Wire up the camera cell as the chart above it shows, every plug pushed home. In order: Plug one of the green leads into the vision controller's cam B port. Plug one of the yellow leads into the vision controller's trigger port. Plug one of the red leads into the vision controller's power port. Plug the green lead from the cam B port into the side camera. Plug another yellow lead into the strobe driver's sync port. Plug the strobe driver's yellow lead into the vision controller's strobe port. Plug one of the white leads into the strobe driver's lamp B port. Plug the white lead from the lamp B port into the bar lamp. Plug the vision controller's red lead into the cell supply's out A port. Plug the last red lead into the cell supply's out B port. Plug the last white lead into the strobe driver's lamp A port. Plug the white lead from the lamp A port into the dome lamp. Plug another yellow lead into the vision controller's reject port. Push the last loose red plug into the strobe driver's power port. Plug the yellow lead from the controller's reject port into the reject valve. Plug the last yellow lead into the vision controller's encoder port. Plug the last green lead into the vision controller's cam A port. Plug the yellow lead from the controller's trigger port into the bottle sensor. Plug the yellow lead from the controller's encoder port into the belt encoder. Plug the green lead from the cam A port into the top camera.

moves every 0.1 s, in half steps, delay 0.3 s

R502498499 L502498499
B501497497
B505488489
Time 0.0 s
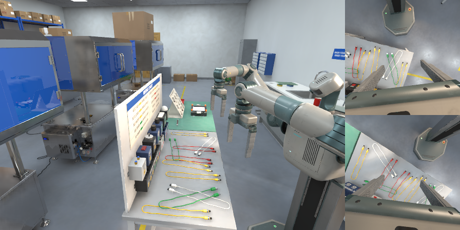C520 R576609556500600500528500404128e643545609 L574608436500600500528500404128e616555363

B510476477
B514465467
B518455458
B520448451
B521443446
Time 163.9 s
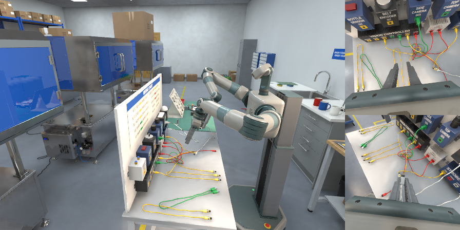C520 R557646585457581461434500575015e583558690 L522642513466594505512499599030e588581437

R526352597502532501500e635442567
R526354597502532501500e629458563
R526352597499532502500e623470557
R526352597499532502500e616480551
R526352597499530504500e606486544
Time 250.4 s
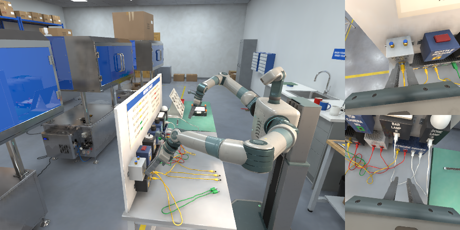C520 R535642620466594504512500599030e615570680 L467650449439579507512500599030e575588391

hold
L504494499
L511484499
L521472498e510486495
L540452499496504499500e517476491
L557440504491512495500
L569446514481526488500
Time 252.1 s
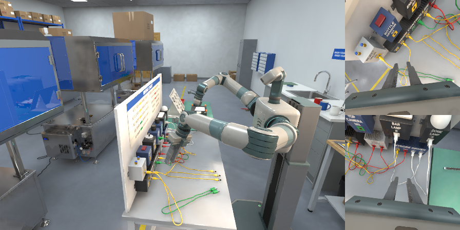C520 R535642620466594504512500599030e615570680 L497643460468595504576523561030e576576393

L599538546487594461500e465504535
L600540544491594460500e462510537
L602542544497594460500e460518538
L600544544502594459500
L600548544507592460500
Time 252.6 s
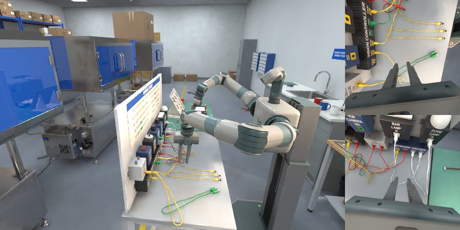C520 R535642620466594504512500599030e615570680 L516650470495600501600505499030e570575399

L598550541512592460500
L598554541516592459500
L598558541521590456500e460552536
L598562541528588456500
L598566541532586455500
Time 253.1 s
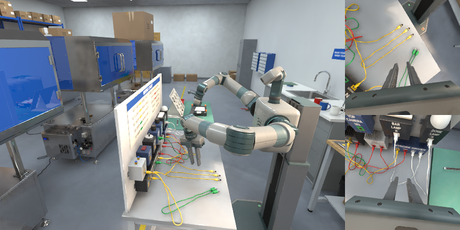C520 R535642620466594504512500599030e615570680 L536660478522598498577481439030e563580406

L596570541536584456500
L591572539539578459500
L582572534538568461500
L565560527532552470500e478570533
L549544519523536478500
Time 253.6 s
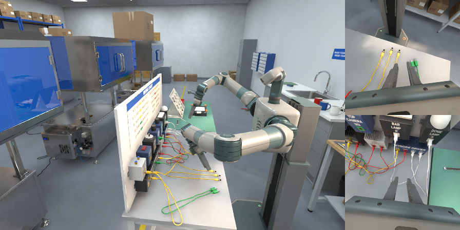C520 R535642620466594504512500599030e615570680 L555673487548588494522482404030e555593413

L528524510514522487500
hold
hold
hold
hold
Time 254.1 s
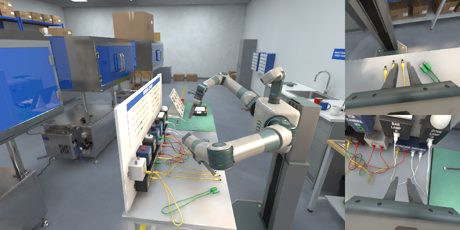C520 R535642620466594504512500599030e615570680 L565683491561579493489499401030e551606419

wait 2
L509510498
L516524496
L526546495
L531560494502500501500
L528560496
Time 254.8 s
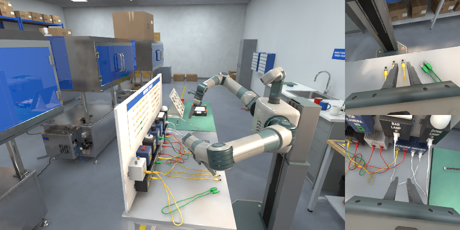C520 R535642620466594504512500599030e615570680 L566684492561579493488500401030e551607419

L520550495
L511530497
hold
hold
hold
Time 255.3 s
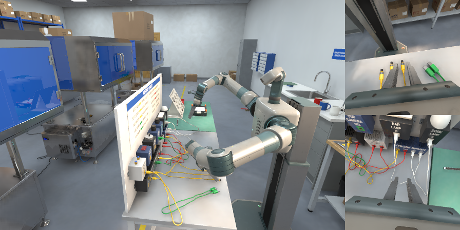C520 R535642620466594504512500599030e615570680 L571694491561579493488500401030e552613418

L500500500
hold
L500500500500500500470
hold
hold
L502498499
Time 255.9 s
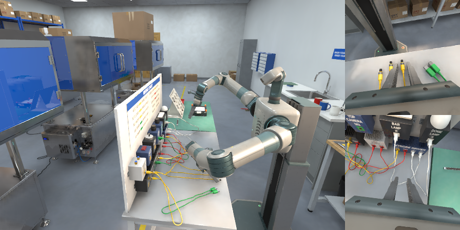C520 R535642620466594504512500599030e615570680 L571696491561579493488500401030e552615418

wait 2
L502484499
L501466498e498476501
L498436499498496501500
L492412498494492505500
L481410492488482511500
L468422488480468517500
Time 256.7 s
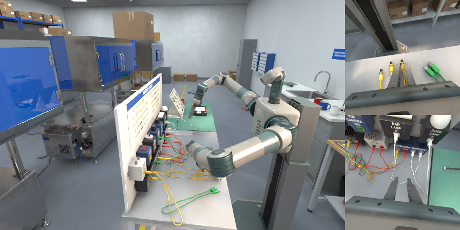C520 R535642620466594504512500599030e615570680 L571694491561579493488500401012e552614418

L451444483471452527500
L437462479465438534500e513434483
L426472476463428539500e519432477
L420478474465422542500
L418480474469418543500
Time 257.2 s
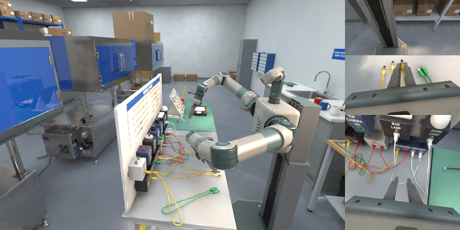C520 R535642620466594504512500599030e615570680 L566679490555583494504490401012e553602415

L416480473473416542500
L416482473477414541500
L416486473482412541500e524466474
L416488473488410542500e524472476
L414488473492410541500e524476474
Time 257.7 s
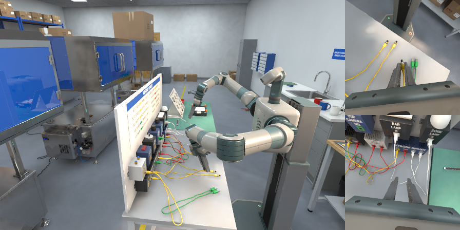C520 R535642620466594504512500599030e615570680 L550675485533594497558477422012e558590410

L415490471496410541500e524484474
L415492471501408538500e525490472
L415494471505408539500
L415496471512408539500
L415500471516410538500
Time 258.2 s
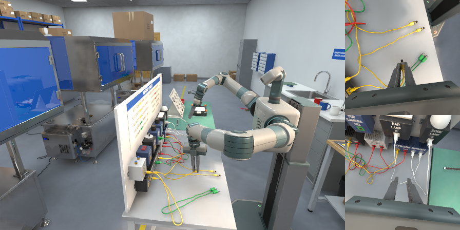C520 R535642620466594504512500599030e615570680 L533672480507600500596494473012e563585404

L415504469520410537500
L415508469525412536500
L417510469529412536500e516532475
L417512469535414535500e518536474
L418516467540416535500
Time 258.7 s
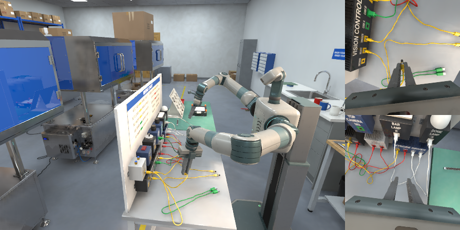C520 R535642620466594504512500599030e615570680 L515672474480598503592518535012e567586399

L418518467544418534500
L420518468547422533500
L421518472543432529500
R502498501 L423520477538444526500
L420526487528460519500e483538514
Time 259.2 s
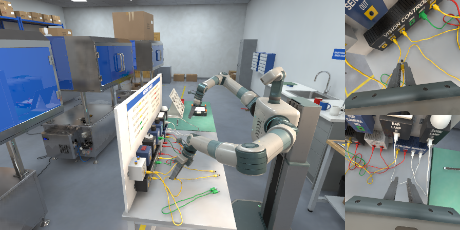C520 R535642620466594504512500599030e615570680 L500675468458591505555521581012e571594393

L420532495519476512500e472532525
L428530504510488507500e466520532
L444524505
L465514504
hold
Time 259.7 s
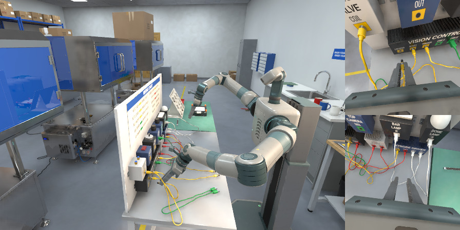C520 R535642620466594504512500599030e615570680 L482680463440580507514502599012e571603393

hold
hold
hold
L496496501
L491496503
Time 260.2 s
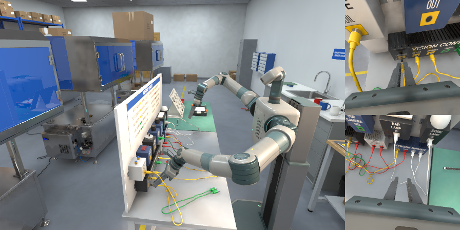C520 R535642620466594504512500599030e615570680 L475684464439579507512500599012e567605396

L487496502
L487496502
L487498502
L484498504
L480498503
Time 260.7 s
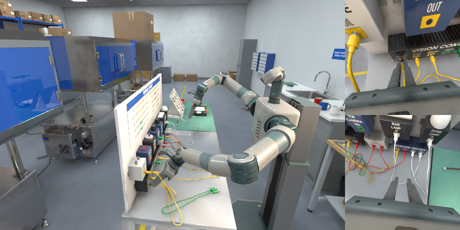C520 R535642620466594504512500599030e615570680 L473683464439579507512500599012e567605397

L476498503
L476498503
L477498501501500502500
L479498502
hold
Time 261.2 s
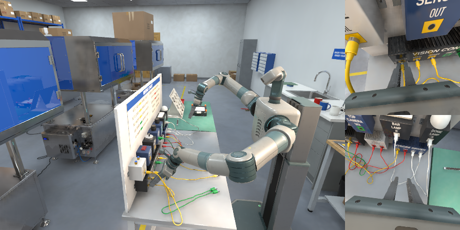C520 R535641620466594504512500599030e615570680 L470683465440579507512500599012e565605399

L492498500
L498498499
L502498499
L504496499
hold
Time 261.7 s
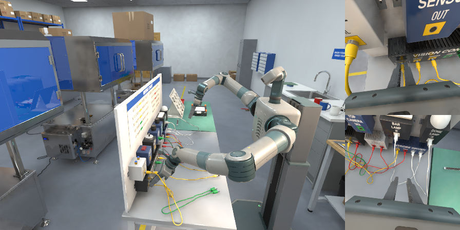C520 R535642620466594504512500599030e615570680 L469684465440580507512500599012e564605400

hold
hold
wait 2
L504496501500500500518
hold
hold
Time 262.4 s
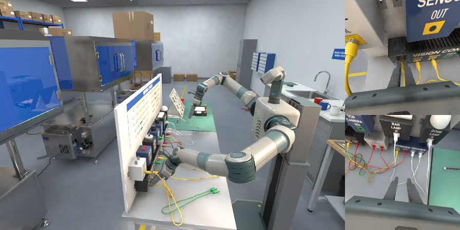C520 R535642620466594504512500599030e615570680 L469684465439579507512500599012e565605399

L502498499
hold
hold
L507492498
L515480498
L532462499498504499500e512476489
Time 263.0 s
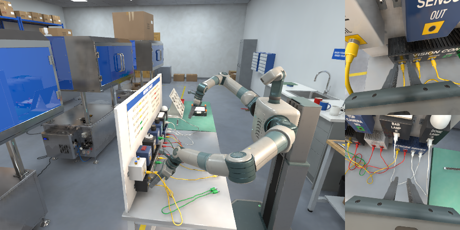C520 R535642620466594504512500599030e615570680 L469683465439579507512500599030e565605399

L549444502495508496500
L566444511486520490500
L576456525478538483500
L584476535469556476500
L593488540463570468500
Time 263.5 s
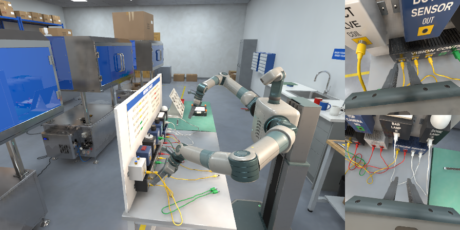C520 R535642620466594504512500599030e615570680 L474678465440579508514501599030e567602397

L600496542462582466500e485452523
L605498541466590465500
L608500536471594464500
L609502528477596464500
L608504521484598464500
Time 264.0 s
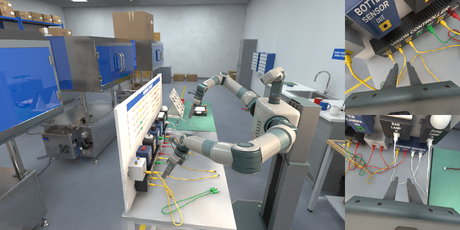C520 R535642620466594504512500599030e615570680 L491674472458590510555516582030e568594397

L608506515489598466500
L607508511496600465500e494504505
L607510504501600467500e494508505
L606512496508600467500
L603514489513598469500
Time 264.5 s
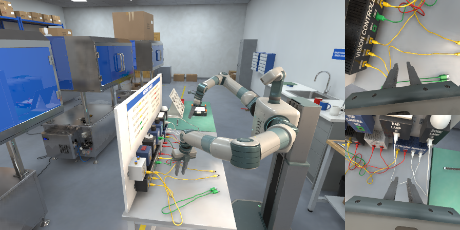C520 R535642620466594504512500599030e615570680 L512674477489598514595507529030e567590398

L602514480519598470500
L602516474526596470500
L601516467532594470500
L599520460538592471500e513542483
L594520457543588473500
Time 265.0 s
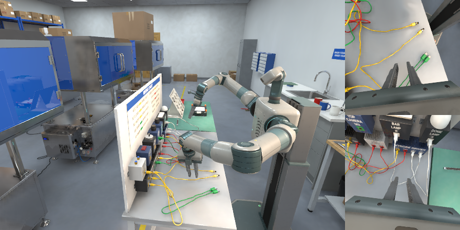C520 R535642620466594504512500599030e615570680 L532677475521596517592487462030e568593397

L588520455545582476500
L575518457542568479500
L558514467532550482500
L538508478522532490500
hold
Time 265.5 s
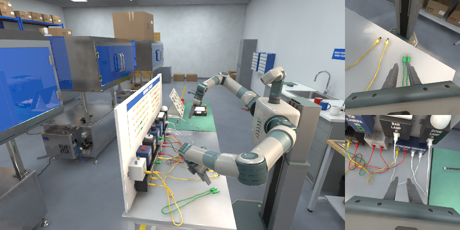C520 R535642620466594504512500599030e615570680 L551682467549585520550491414030e572602392

L510500495505508497500
hold
hold
hold
hold
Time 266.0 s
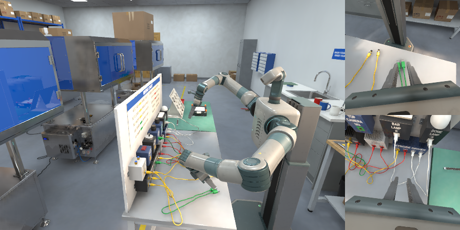C520 R535642620466594504512500599030e615570680 L557683463558579520533500406030e574606390

L501510496
L500524492
L500546485
L499560481
L499558483
L500546492e494514507
